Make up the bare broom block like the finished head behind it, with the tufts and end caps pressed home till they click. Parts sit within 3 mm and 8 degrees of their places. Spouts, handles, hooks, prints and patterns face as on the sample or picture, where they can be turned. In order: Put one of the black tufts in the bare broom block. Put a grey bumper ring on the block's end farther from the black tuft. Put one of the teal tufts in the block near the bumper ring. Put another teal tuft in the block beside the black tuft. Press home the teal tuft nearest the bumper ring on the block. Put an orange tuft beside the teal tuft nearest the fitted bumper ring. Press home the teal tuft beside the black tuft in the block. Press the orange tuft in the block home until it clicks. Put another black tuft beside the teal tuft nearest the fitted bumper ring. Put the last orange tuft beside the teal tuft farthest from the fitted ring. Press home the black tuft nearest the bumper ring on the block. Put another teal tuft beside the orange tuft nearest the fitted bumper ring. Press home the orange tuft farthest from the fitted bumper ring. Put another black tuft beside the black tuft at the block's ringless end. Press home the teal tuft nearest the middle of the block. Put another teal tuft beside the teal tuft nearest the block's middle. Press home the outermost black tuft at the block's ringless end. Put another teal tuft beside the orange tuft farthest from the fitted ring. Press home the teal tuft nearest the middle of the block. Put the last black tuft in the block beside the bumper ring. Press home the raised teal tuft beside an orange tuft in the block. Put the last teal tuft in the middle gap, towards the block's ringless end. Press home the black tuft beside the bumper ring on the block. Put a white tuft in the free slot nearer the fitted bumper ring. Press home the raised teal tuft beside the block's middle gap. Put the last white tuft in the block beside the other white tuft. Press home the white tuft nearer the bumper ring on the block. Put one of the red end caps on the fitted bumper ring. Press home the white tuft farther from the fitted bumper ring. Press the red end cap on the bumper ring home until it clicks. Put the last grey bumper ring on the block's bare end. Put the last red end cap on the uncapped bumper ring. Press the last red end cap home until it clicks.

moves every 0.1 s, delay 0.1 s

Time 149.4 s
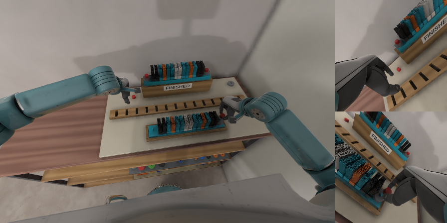C555 R566622332500600500484500599008t515531624i516563625m507545563e612593252 L456613349500600500516500401018t515477624i515430625m507456574e400560281

hold
R500501500
R501506500
R501511500
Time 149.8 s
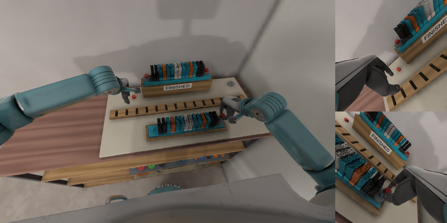C555 R566623332500600500484500599008t517532624i515564625m507545563e612593252 L456613349500600500516500401018t515477624i515430625m507456574e400560281

R501512500
R500511500t500507498i502491497
R500510500
R500508500
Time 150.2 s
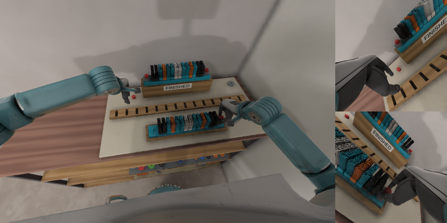C555 R566628332500600500484500599008t517531624i516563625m507545563e611594250 L456613349500600500516500401018t515477624i515430625m507456574e400560281

R500506500
R499505500
hold
R500501500
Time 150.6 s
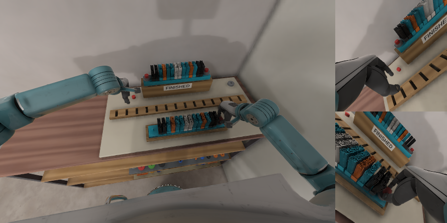C555 R566630332500600500484500599008t517531624i516563625m507545563e611594249 L456613349500600500516500401018t515477624i515430625m507456574e400560281

Rt499509498
hold
Rt499506498i500494498
Rt500502499i500498499
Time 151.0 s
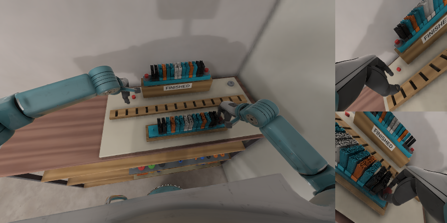C555 R566631332500600500484500599008t516531624i516563625m507545563e611594249 L456613349500600500516500401018t515477624i515430625m507456574e400560281

R500501500t501500500i500501500
Rt501499500
R500499500t501498500i501502500
R500498500t500498500i500502500
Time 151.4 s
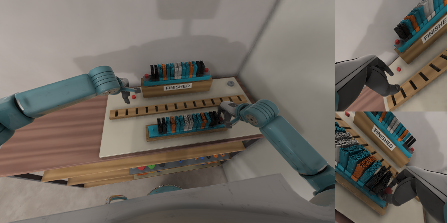C555 R566631332500600500484500599011t516529624i516565625m507545563e611594249 L456613349500600500516500401018t515477624i515430625m507456574e400560281

R500496500t500498500
R500491500t500498500m500499503
R501486499t499498500i499502500m500499507
R502489493t499498500m500498507
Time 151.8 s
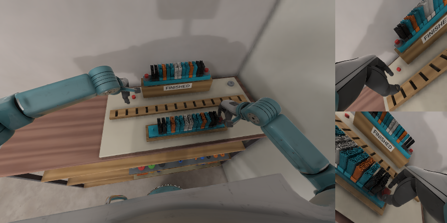C555 R566628332500600500484500599013t516527624i516566625m507544565e611594250 L456613349500600500516500401018t515477624i515430625m507456574e400560281

R504494487i500502501m499500506
R504499486m499500505
R503503490499499500500m500500502
R501507495m500501502
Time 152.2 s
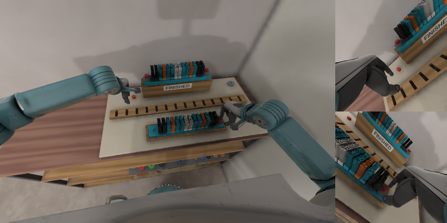C555 R567626328500600500484500599016t516525624i515569626m506543573e614592247 L456613349500600500516500401018t515477624i515430625m507456574e400560281

R501509498
R501513498
R501517497
R501518496i499501500
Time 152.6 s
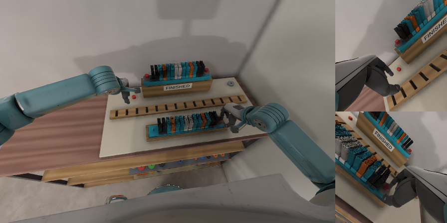C555 R568628328499600502483498599015t516525624i516567625m506544574e614592245 L456613349500600500516500401018t515477624i515430625m507456574e401561281

R501517496
R501506497i499503501
R501496498
R501495500i500502501
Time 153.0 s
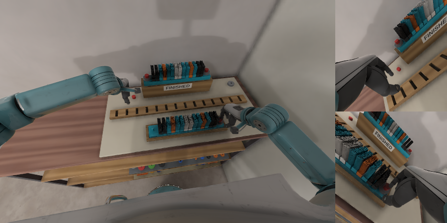C555 R567627327499600501483499599016t516525624i515569625m506544574e614592244 L456613349500600500516500401018t515477624i515430625m507456574e401561281

R500496500
Ri500499500
hold
R500499501t499496501i500502500 L499500501
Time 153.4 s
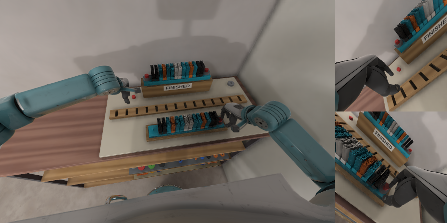C555 R567626327500600500483500599017t516525624i515570626m506544574e614592245 L456612349500600500516500401018t515477624i515430625m507456574e400560281

R500491501t499490501i500508500 L498497507
R500481501t500490500i500509500 L498494515
R503469508500501499500 L497494524
R508464517500503499500 L496496530
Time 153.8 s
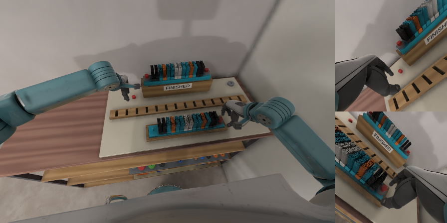C555 R568621327500600499483501599029t515516625i515577626m506544574e615591247 L456611353500600500516500401018t515477624i515430625m507456574e401560282

R513473531500504498500 L495499534
R519487543500504498500 L494502537
R521496549500504498500 L494508536
R522500550500504498500 L495515532e523500511
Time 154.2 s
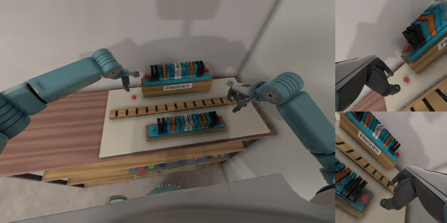C555 R574611342503600499489501599032t515515624i515579626m506544574e615588260 L453611368500600500516500401018t515477624i515430625m507456574e408558287

R521500550501505497500 L497525522
R521500550501505497500 L498531512
R521501550501504497500 L499533504
R522501550501504497500 L500529501
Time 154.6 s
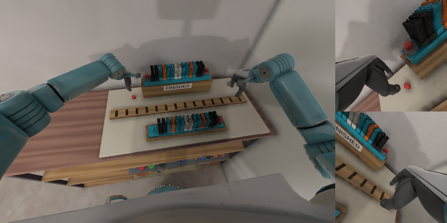C555 R583611363506600498496502600032t515515624i515579626m506544574e610585275 L452622376500600500516500401018t515477624i515430625m507456574e417561290

R522501550501505497500 L501524499
R521501550501505497500 L500517499
R521501550501505497500 L500510500
R521501549501504497500 L500506500
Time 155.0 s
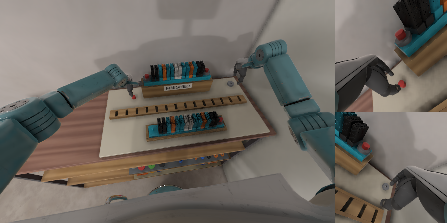C555 R593611385510599498503502600032t515515624i515579626m506544574e602580290 L452631376500600500516500401018t515477624i515430625m507456574e420566289

R518502542501503498500 L500503500
R515503535502503498500
R511505528502503498500 L500501500
R508508520501502498500
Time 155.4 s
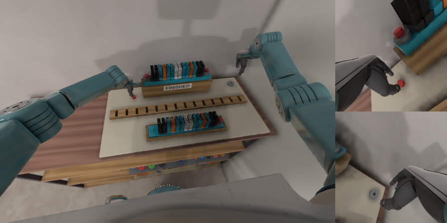C555 R600612402512599498508501600032t515515624i515579626m506544574e591567306 L452632376500600500516500401018t515477624i515430625m507456574e421567289

R504509512500501498500
hold
hold
R501501500
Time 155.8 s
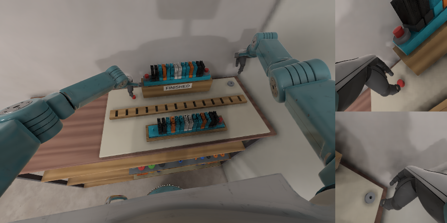C555 R602614406513599497510501600032t515515624i515579626m506544574e582556313 L452632376500600500516500401018t515477624i515430625m507456574e421567289

hold
R500501500
R500504500e502509499 L500499500e498499502
R500509500e503517498 Le494502503
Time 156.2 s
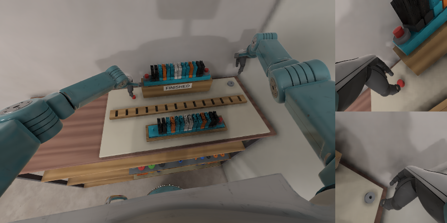C555 R602614406514599498510501600032t515515624i515579626m506544574e582556313 L452632376500600500516500401018t515477624i515430625m507456574e421567289

R500514500e504523498 Le492506503
R500515501e504526499 L500499500e490509503
R500517501e504530499 Le489511504
R500519500e505532499 L500499500e489512505
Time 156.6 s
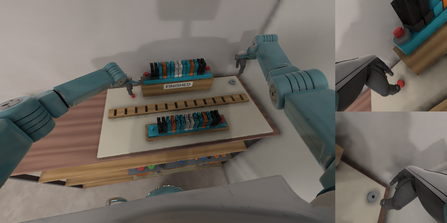C555 R602615404514599498510501600032t515515624i515579626m506544574e584560310 L452627374500600500516500401018t515477624i515430625m507456574e418563289

R500520500e505533499 Le489512505
R500518500e504531499 Le490512505
R500517500e503529500 L500500500e491511505
R500514500e503525500 Le493510505
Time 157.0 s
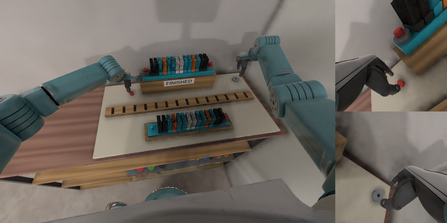C555 R603615401514599498510501600032t515515624i515579626m506544574e587565307 L453618371500600500516500401018t515477624i515430625m507456574e414560287

R500512500e502520500 Le495508504
R500507500e501514500 L500501500
R500503500
L500501500
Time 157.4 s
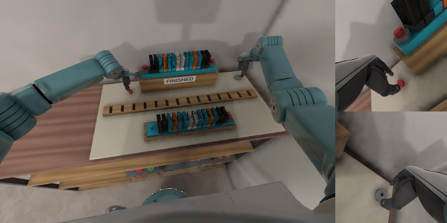C555 R603614399514599498510501600032t515515624i515579626m506544574e588569304 L453613369500600500516500401018t515477624i515430625m507456574e412559286

hold
hold
hold
R500502500 L500502500
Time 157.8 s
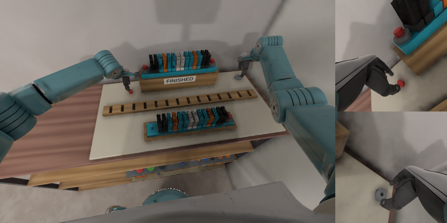C555 R603614399514599498510501600032t515515624i515579626m506544574e588569304 L453613369500600500516500401018t515477624i515430625m507456574e412559287

R501508498501500500500 L501508499
R501514497 L501514498
R501516498 L501516499
R500515499t500503500i500497500 L500515500t500498500i500501500
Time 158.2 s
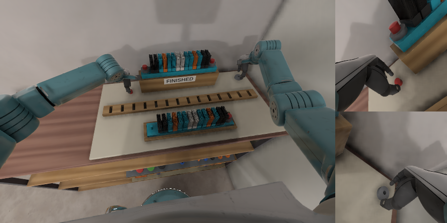C555 R603618398514599499510500600032t515515624i515579626m506544574e588571303 L453617369500600500516500401018t515477624i515430625m507456574e412560286

R500511499t500509500i500491500 L500511500t500492500i500507500
R500505500t500502500i500498500 L500505500t500489500i500510500
R500502500t500506499i501494499m500500499 L500502500t500499500i500501500
Rt500510499i501490498m500500497 Lt500496499i500503499m500500499
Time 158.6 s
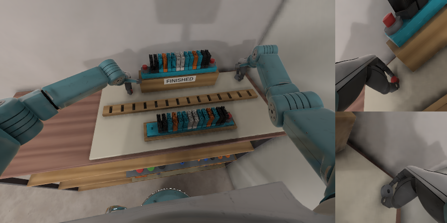C555 R603621398514599499510500600025t515520624i515574626m506544574e587572303 L453621369500600500516500401009t515470624i515436625m507456574e413563286

R500502500t500511498i501489498 Lt500493498i501507498m500500497
Ri501490498m500500497 L500501500t501491498i502509498
Rt501509498i501490498m500500497 Lt501491498m500500497
R500499499m500500497 L500499500t501491498i501509498m500500497
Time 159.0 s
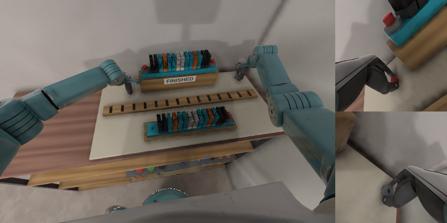C555 R603621398514599499510500600020t515523624i515572625m506544570e587572303 L453621369500600500516500401008t515469624i516437625m507456571e413563286

R500493499t501509499m500500497 L500492500499500500500m500500497
R501486500m500500497 L500485500m500500497
R500479501 L500480500m500500497
R500478500m500500497 L500479500
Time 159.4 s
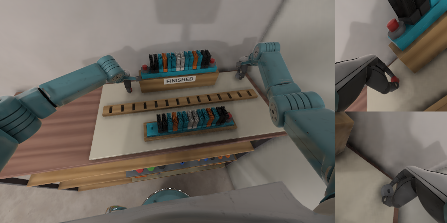C555 R603618398514599499510500600020t515523624i515572625m506544566e588572303 L453617368500600500516500401008t515469624i515437625m507456567e413561286

R500486500 L500486500m500500497
hold
Rm500501498
Lm500499498
R500498500t501511498i502488498
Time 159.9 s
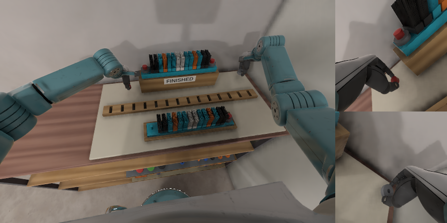C555 R603613398514599499510500600020t515523624i515572625m506544564e589571303 L453612368500600500516500401008t515469624i515437625m507456564e412559287

R500490500t501513497i502487497
R500479500t501514497i502486497
R498464498
R493455495i501486497
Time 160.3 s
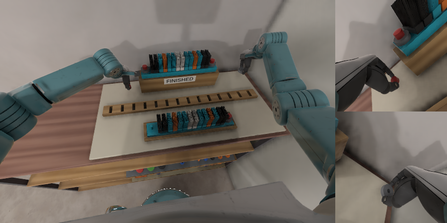C555 R603608398514599499510500600020t515523624i516572625m506545563e589570303 L453612368500600500516500401008t515469624i515437625m507455563e412559287

R478465485500498500500
R463482474500497500500
R456494467499497500500
R454499466499497500500
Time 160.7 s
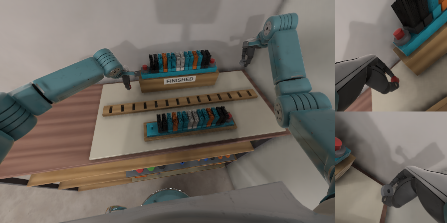C555 R595594392514599500508499600020t515523624i515571625m506545563e591573301 L453612368500600499516499401008t515469624i515437625m507455563e412559287

R454501467499497500500
R454501467499497500500
R453501467499497501500
R453502466499497501500
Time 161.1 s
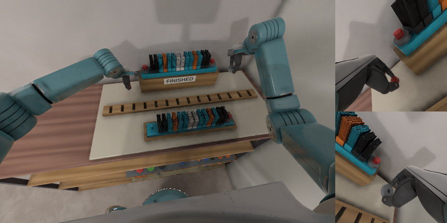C555 R575593377515599500503499600020t515523624i515571625m506545563e589583295 L453612368500600499516499401008t515469624i515437625m507455563e412559287

R453501466499497500500
R454501467499497500500
R453501467499497500500
R453501467499497500500
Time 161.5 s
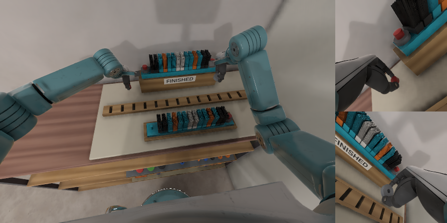C555 R556593363514599501499499600020t515523624i515571625m506545563e582590291 L453612368500600499516499401008t515469624i515437625m507455563e412559287

R454501467
R454500468500497501500e482505500
R455498470500496501500e511482517
R458499471e529459532
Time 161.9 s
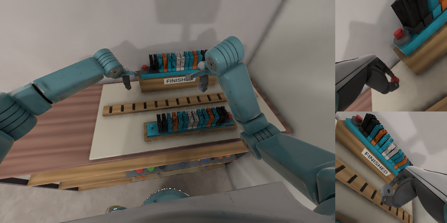C555 R536594349514599502495499600020t515523624i515571625m506545563e574593290 L453612368500600499516499401008t515469624i515437625m507455563e412559287

R461501470499498500500e521449536
R458501468498498500500e502451534
R456501467498498501500e485454531
R455501467499497501500e473459527
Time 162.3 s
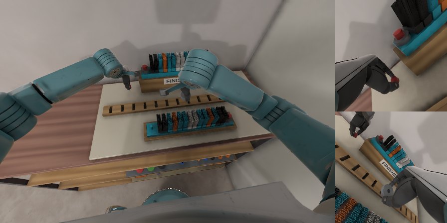C555 R518594335515599502491499600020t515523624i515571625m506545563e580575304 L453612368500600499516500401008t515469624i515437625m507455563e412559287

R455500467499497501500e463464522
R455500467499497500500e456469516
R456504468499497500500e454474509
R459511470499497501500e456478504
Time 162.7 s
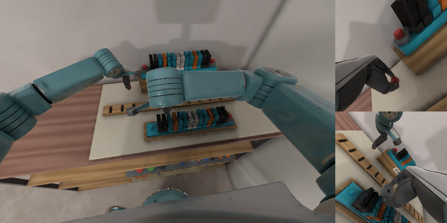C555 R499594321514599503487499599020t515523624i515571625m506545563e564559313 L453612368500600499516499401008t515469624i515437625m507455563e412559287

R472519479e470484501
R487524491e486492500
R497519498e496495500
R500511500e499495501
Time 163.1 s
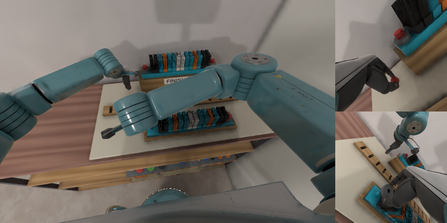C555 R486601312514599503484500599020t515523624i515571625m506545563e551552314 L453612368500600500516500401008t515469624i515437625m507455563e412559287

R500504500500499500500
hold
hold
R499506501
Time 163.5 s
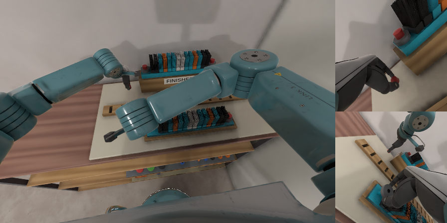C555 R486604312514599503484500599020t515523624i515571625m506545563e551551314 L453612368500600500516500401008t515469624i515437625m507455563e412559287

R499513501
R499515501
R500513500
R500509500500500501500
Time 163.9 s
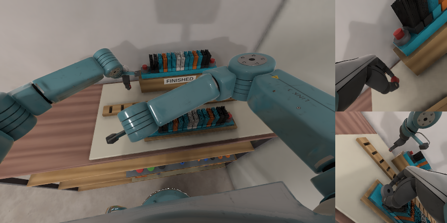C555 R486608312514599502484500599020t515523624i515571625m506545563e551553314 L453612368500600500516500401008t515469624i515437625m507455563e412559287

R500507500
hold
hold
hold
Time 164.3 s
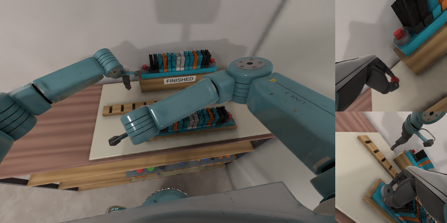C555 R486611312513599502484500599020t515523624i515571625m506545563e551555313 L453612368500600500516500401008t515469624i515437625m507455563e412559287

R500504500
R500508500 L500499500
R500509500
R500507500t501511497i501490498
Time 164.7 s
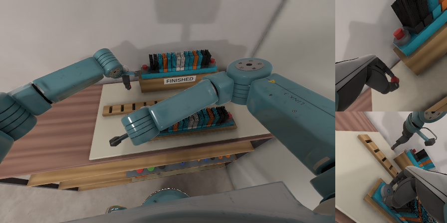C555 R486613312513599502484500599020t515523624i515571625m506545563e551556313 L453612368500600499516499401008t515469624i515437625m507455563e412559287

R500505500t500504499i500497499 L500499500
Rt500499500i500501500
Rt500499500i500501500 L500499500
R500499500t500498500i500501500
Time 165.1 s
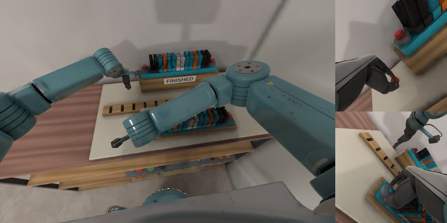C555 R486615312513599502484500599022t515522624i515573625m506545563e551557313 L453611368500600500516500401008t515469624i515437625m507455563e412559287

R500498500t500498500i500502500 L500499500
R500495500t500497500i500502500
R500487500t500491500i500508500m500499504e499490502 L500499500
R500476500t500489500i500509500m500499506e499484504
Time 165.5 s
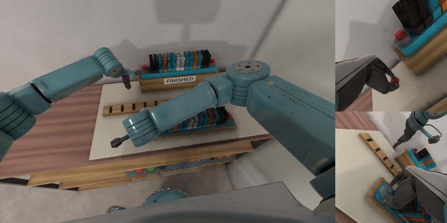C555 R486614312513599502484500599025t515520624i515575625m506545563e551557313 L453611368500600500516500401008t515469624i515437625m507455563e412559287

R500461500m500500506e498471506 L500499500
R503452502t500496500m500500506e500453507 L500498500
R515456510499500501500m500500505e519452507 L500489500
R530468519499501503500m500499504e542468505 L501480497
